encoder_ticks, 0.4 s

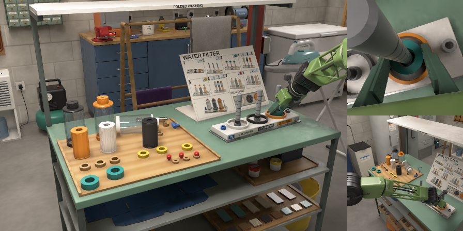R joints 19 58 60 33 29 -48, 1195 -328 54, 64 6 -77, 9 -100 0, 51. Torso joints 546. Base. Camera 63 578 592, 86 -33 -38, -36 -93 0
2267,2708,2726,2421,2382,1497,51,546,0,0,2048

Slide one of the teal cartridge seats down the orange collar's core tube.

2267,2709,2726,2421,2381,1497,62,546,0,0,2048
